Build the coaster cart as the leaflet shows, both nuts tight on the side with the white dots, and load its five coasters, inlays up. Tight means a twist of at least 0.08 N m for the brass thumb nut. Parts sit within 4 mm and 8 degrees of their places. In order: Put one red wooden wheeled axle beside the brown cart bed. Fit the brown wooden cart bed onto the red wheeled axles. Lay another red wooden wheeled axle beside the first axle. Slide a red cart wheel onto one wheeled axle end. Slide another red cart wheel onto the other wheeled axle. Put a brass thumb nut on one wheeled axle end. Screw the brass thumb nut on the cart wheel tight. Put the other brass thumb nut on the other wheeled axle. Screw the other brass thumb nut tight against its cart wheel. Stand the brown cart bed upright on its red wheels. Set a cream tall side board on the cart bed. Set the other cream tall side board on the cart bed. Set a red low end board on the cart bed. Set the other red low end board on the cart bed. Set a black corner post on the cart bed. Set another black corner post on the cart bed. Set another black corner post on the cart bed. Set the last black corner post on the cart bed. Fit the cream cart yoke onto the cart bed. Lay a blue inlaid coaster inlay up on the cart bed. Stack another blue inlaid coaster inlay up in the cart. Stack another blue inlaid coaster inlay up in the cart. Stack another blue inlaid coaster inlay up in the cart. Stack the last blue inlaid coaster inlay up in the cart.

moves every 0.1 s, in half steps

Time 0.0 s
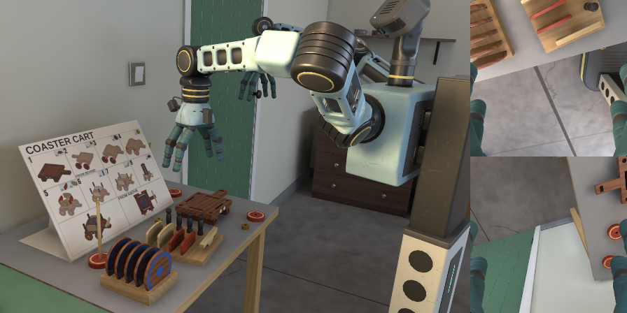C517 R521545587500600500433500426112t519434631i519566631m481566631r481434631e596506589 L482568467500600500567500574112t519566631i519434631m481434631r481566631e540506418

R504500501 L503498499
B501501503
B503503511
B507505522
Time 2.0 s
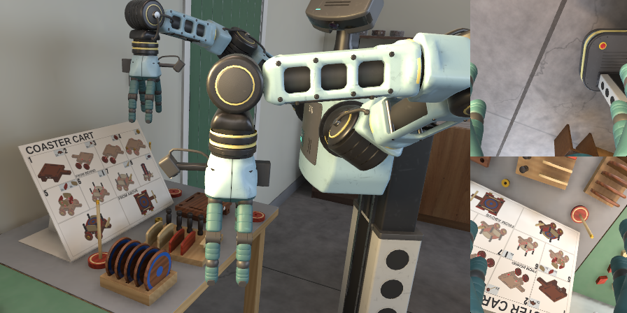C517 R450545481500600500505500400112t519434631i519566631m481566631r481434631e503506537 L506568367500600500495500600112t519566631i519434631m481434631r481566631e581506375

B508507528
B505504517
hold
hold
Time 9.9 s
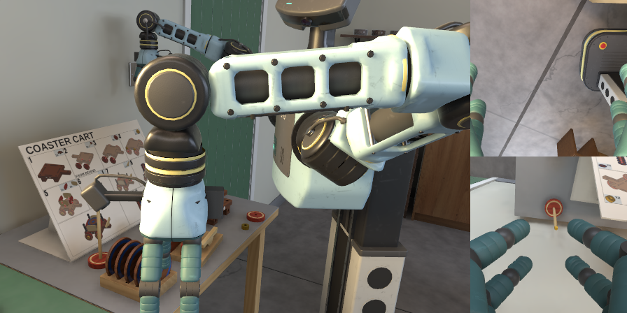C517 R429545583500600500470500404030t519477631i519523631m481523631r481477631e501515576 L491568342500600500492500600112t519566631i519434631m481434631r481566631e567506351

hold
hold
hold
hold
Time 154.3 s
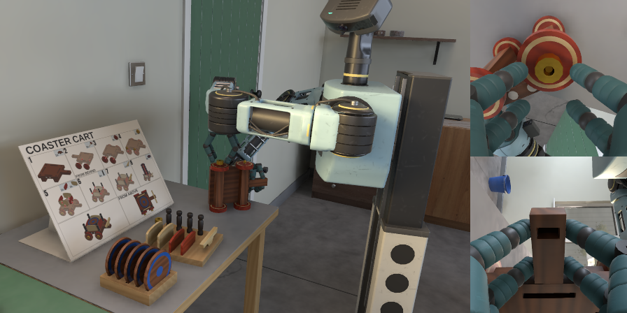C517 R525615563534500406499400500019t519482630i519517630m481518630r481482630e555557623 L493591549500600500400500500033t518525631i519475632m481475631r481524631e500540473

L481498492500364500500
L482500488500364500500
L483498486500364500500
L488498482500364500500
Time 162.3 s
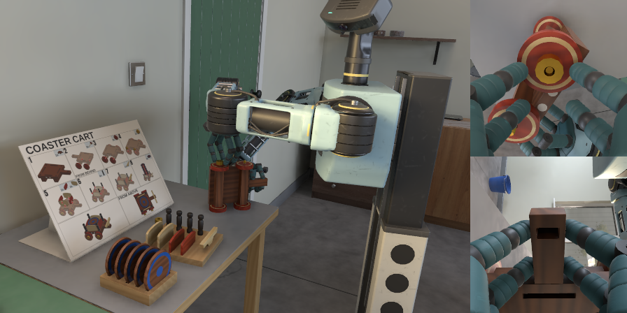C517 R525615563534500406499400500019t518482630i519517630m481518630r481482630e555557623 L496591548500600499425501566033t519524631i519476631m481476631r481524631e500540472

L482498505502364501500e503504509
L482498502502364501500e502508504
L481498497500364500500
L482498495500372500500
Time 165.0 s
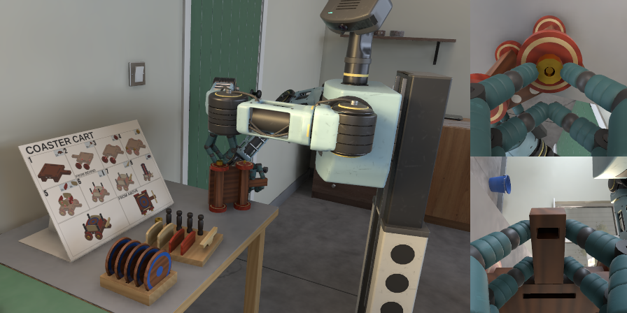C517 R525615563534500406499400500019t518482630i519517630m481518630r481482630e555557623 L495591549500600500404500528016t519517630i519484630m481494627r481506627e500541473

L519500486500628500500
L517500485500628500500
L513500480500628500500
L510500478500628500500
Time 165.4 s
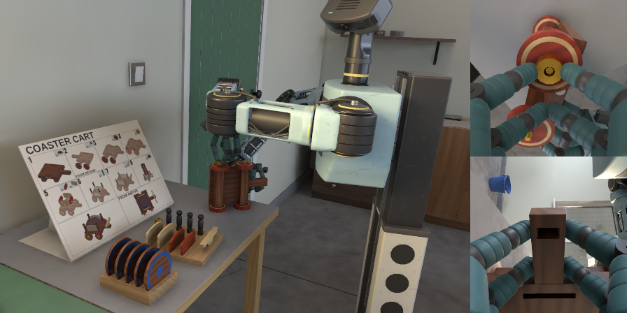C517 R525615563534500406499400500019t518482630i519517630m481518630r481482630e555557623 L497591547500600500450500587016t519517630i519484630m481494627r481506627e499541471

L506500477500628500500
L504500479500622500500t500489496i500518493m500509496r500491496
L501500484500586500500t500496499i500506498m500503499r500497499
Lt500501500i500499500m500499500r500501500
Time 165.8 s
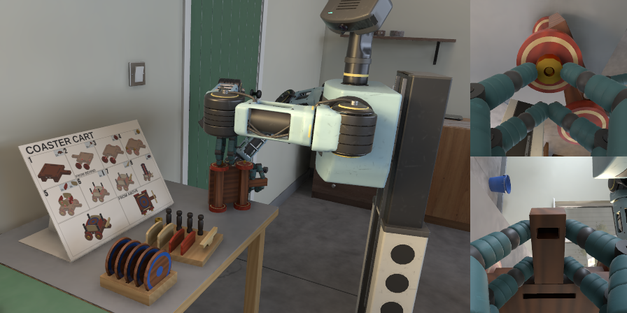C517 R525615562534500406499400500019t518482630i519517630m481518630r481482630e555557623 L498592544499600500518500598017t519517630i519484631m481494627r481506627e498541467

Lt500503500i500497500m500497500r500503500
Lt500505500i500496500m500495500r500505500
Lt500508500i500494500m500488502r500512502
L502500497500500500500t500505501i500494500m500487503r500513503
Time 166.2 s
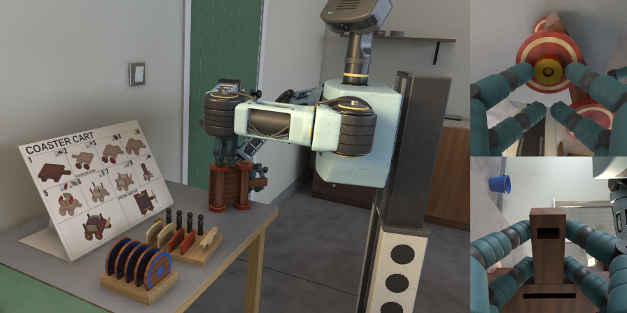C517 R525615563534500406499400500019t518482630i519517630m481518630r481482630e555557623 L498592544500600500524500597027t519522630i519479631m481489628r481511628e498541467

Li500496500m500488503r500512503
hold
L501498498m500495501r500505501
L503496499500498500500
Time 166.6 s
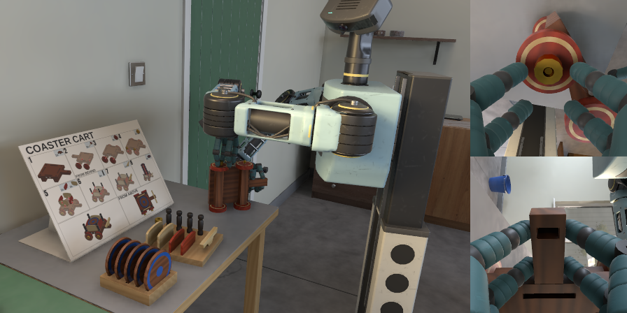C517 R525615563534500406499400500019t518482630i519517630m481518630r481482630e555557623 L498592544500600500524501597033t519525631i519475631m481478630r481522630e498541467

hold
hold
hold
L501498496
Lt499494500i500505500m500505500r500495500
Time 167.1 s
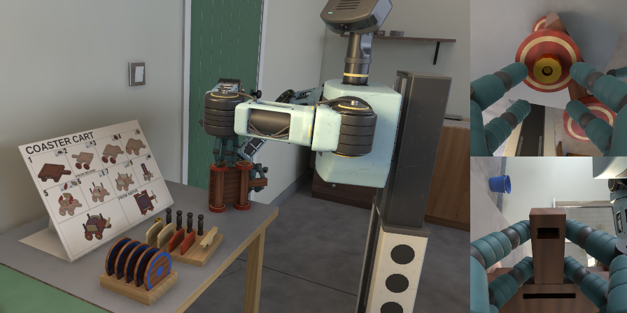C517 R525615563534500406499400500019t518482630i519517630m481518630r481482630e555557623 L498591544500600499523501597033t519525631i519475631m481476631r481524631e498541467

Lt499497500i500503500m500502500r500498500
Lt500491497i500514496m500514496r500486496
Lt500495500i500504500m500504500r500496500
Li500503501m500503501r500497501
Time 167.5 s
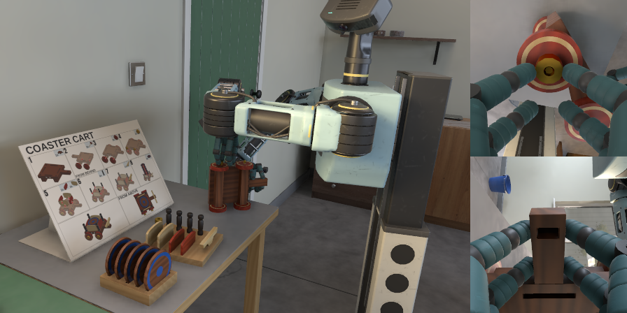C517 R525615563534500406499400500019t518482630i519517630m481518630r481482630e555557623 L498591544500600499523501597020t519518630i519482630m481483629r481517629e498540467

Lt500503501i500497501m500500502r500500502
L502500497500508500500m500502501r500498501
L499504490500548500500t500496499i500506499m500504499r500496499
L494510484500594500500t500485495i500520493m500516493r500483493
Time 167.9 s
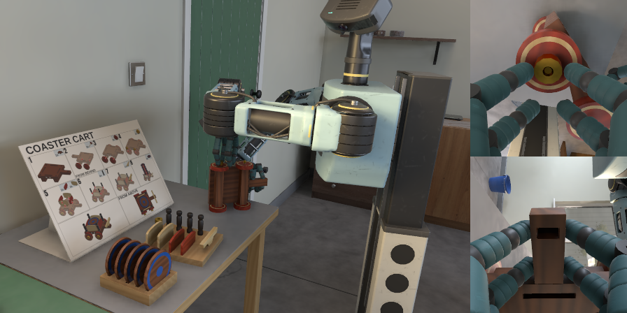C517 R525615563534500406499400500019t518482630i519517630m481518630r481482630e555557623 L498592543500600499531501595022t519519631i519481631m481485631r481515631e498541467

L489510481500628500500t500478491i500531485m500527485r500473485
L486506481501640498500t500478489i500533481m500527483r500473483
L481504485501644498500t500478490i500533481m500521487r500479487
L478504490500644500500i500532482
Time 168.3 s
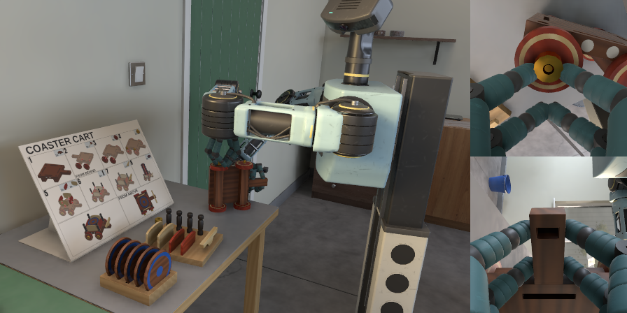C517 R525615562534500406499400500019t518482630i519517630m481517630r481482630e555557623 L495592540500600500589500545014t519515630i519484630m481495626r481505626e497541464

L479504496500646500500
L480502501500646500500
L483504508498646499500i500525486m500520488
Ri500462476m500462477 L483500511500646500500t500492497i500516492m500517491r500483491
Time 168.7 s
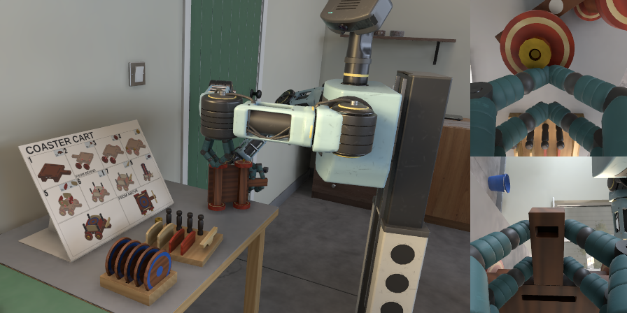C517 R525615563534499406499400501019t518482630i519517630m481518630r481482630e556557623 L491593540500600500592500461000t519505626i519495626m481495626r481505627e497541464

L487500516500646500500t500510505i500490505m500491504r500509504
L491502518500638500500t500506503i500496503m500497502r500503502
L497502515500598500500t500502502i500501501m500503500r500498500
R499498497502496501500 Lt500503502i500492504m500495502r500505502
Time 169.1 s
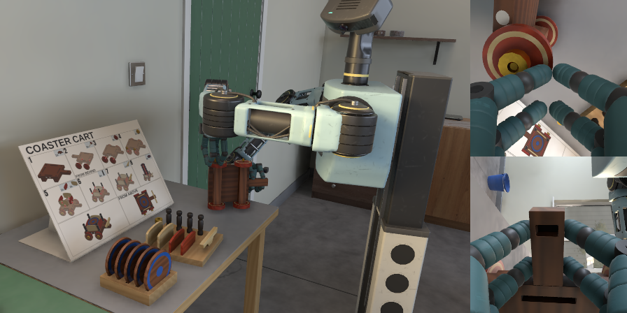C517 R525615563533499406499400501019t518482630i519517630m481518630r481482630e556557623 L488592543500600500537500407000t519511629i519496627m481492629r481508629e498541466

Lt500503502i500488506
Li500485506
Li500484506
R501500496 Li500482506m500499501
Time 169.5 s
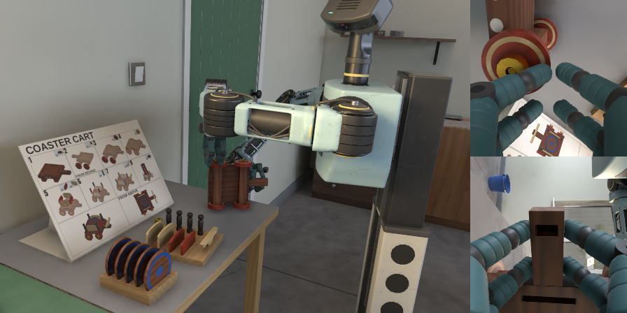C517 R525615563534499406500400501019t518482630i519517630m481518630r481482630e556557623 L488592543500600500530500405003t519513631i519494628m481487630r481513631e498541467

Li500481506
Li500480506
Li500479506
Li500479506
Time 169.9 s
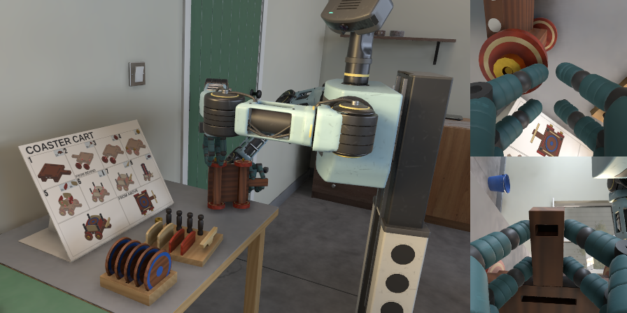C517 R525615563534499406500400501019t518482630i519517630m481518630r481482630e555557623 L489592543500600500530500405005t519513631i519492629m481487631r481513631e498540467

Li500478506
Li500477506
L502508501i500477506
Li500477506
Li500477506
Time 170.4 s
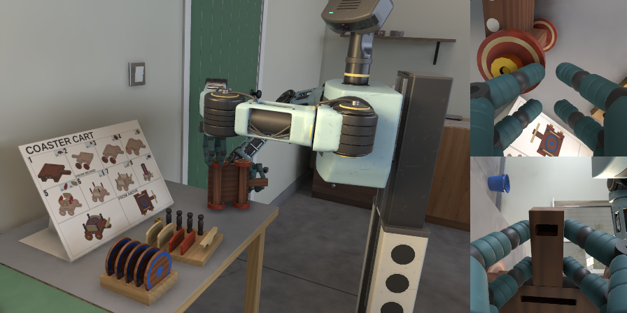C517 R525615563534499406500400501019t518482630i519517630m481518630r481482630e555557623 L489592543500600501530501405008t519513631i519489630m481487631r481513631e498540467

Li500476506
Li500476506
Rt501526487i499463476r499539473 Li500476506
Li500476506
hold
Li500476505
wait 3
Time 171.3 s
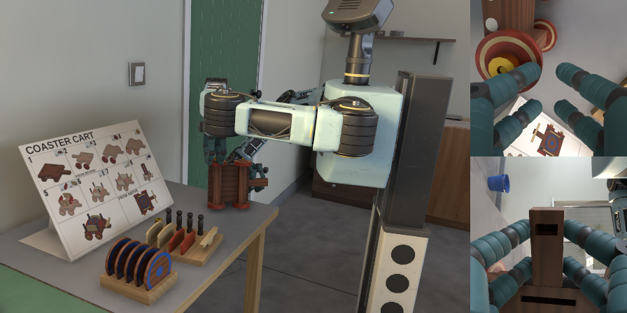C517 R525615563534499406500400501019t519482630i519517630m481518630r481482630e555557623 L489591543501600501530501405012t519513631i519486632m481487631r481513631e498540466

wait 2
Li500479504
hold
Li500480504
Li500481504
hold
Li500482504
Li500483504
hold
Li500484503
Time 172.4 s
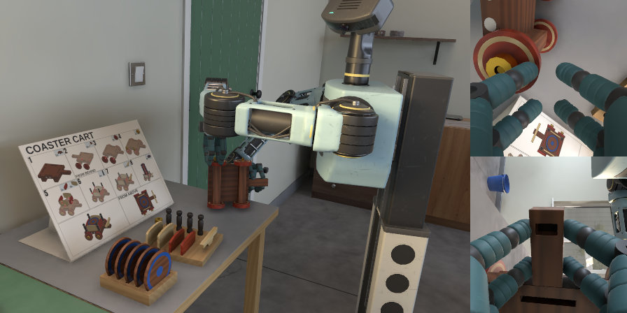C517 R525615563534499406500400501019t519482630i519517630m481518630r481482630e555557623 L489591543501600501530501405014t519513631i519483632m481487631r481513631e498540466

Li500485503
Li500486503
hold
Li500487503
hold
Li500488503
Li500488503
Li500489503
hold
Li500489503
L502504501i500489503
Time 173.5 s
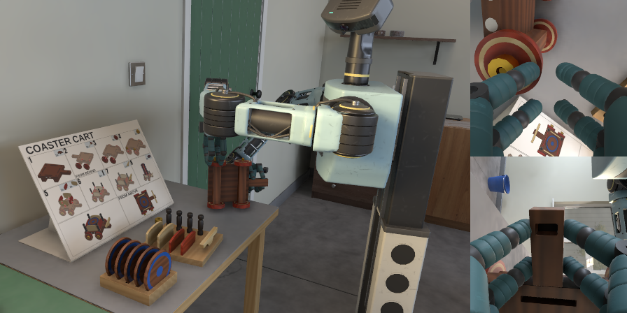C517 R525615563534499406500400501019t519482630i519517630m481518630r481483630e555557623 L489592543501600501530501405012t519513631i519485632m481487631r481513631e498540466

L502496501
L502482501t500501500m500499500r500501501
L503468499
L501460498t500512500i500480500m500488500r500512500
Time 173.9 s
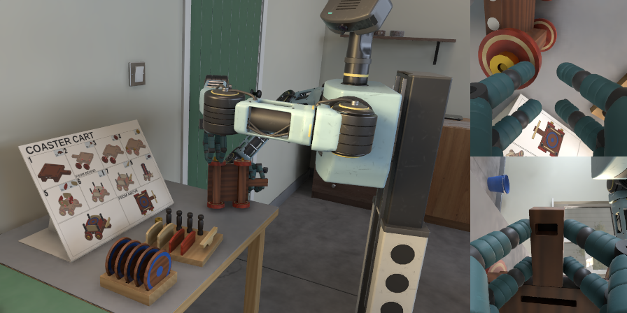C517 R525615563534499406500400501019t519482630i519517630m481518630r481483630e555557623 L489588543500600500530500405018t519515631i519480633m481486631r481514631e498539467

L502464497t500512500i500479499m500488500r500512500
L501474498i500481498
R501498498 L503486499500500500500i500501498
Li500509499
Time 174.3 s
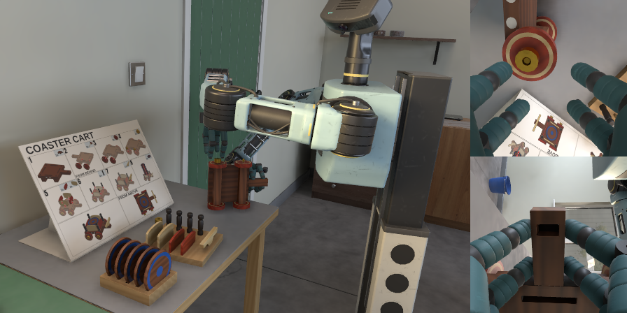C517 R525615562535500406500400500019t519482630i519518630m481518630r481483630e555557623 L489584543500600500530500405047t519526631i519462632m481475631r481525631e498537467

Li500511499
hold
Li500504499
R502498497502500501500
R502498494504500501500
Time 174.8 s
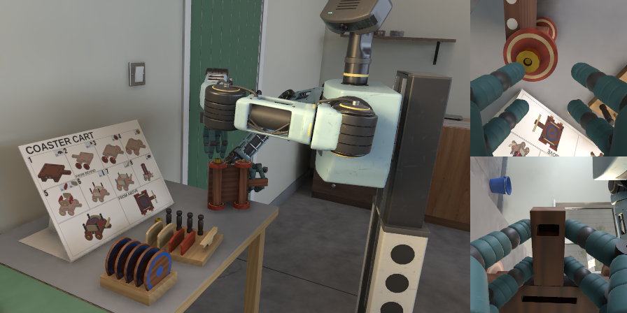C517 R525615563535500406500400500019t519482630i519518630m481518630r481483630e555557623 L489584543500600500530500405037t519526631i519473631m481474631r481526631e498537467

R503498492508500503500
R503498492509502504500e510498507
R504498493508502503500t500513495i500479491m500478491r500522490e514500507
Rt500499500i500499500m500501500r500501500
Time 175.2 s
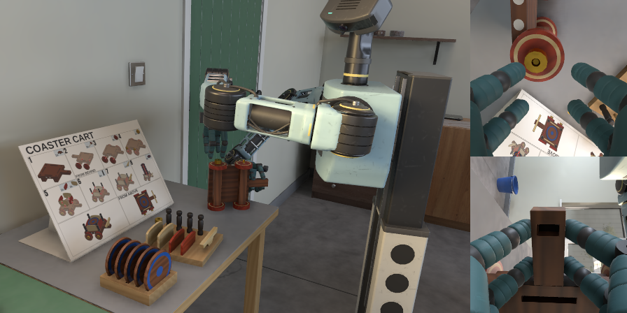C517 R525615562535504406501400496019t519482630i519518630m481518630r481483630e557556624 L489584543500600500530500405036t519526631i519473631m481474631r481526631e498537467

Rt500498500i500502500m500502500r500498500
R501498498t500496500i500504500m500504500r500496500
Rt500491500i500509500m500509500r500491500
Rt500489500i500510500m500509500r500489500
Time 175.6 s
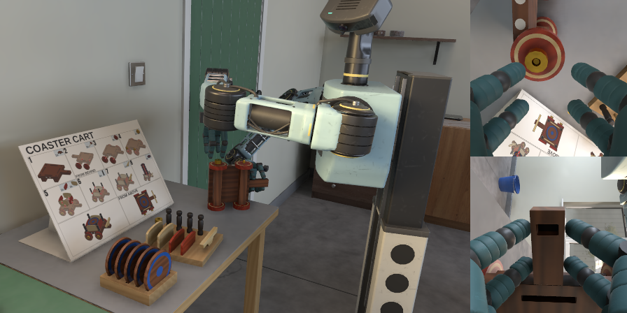C517 R525615561535506406501400494027t519479630i519521631m481522631r481479630e558556624 L489584543500600500530500405036t519526631i519473631m481474631r481526631e498537467

Rt500493500i500507500r500492500
Rt500497500
Rt500500501r500499501
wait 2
R503500499497506501500
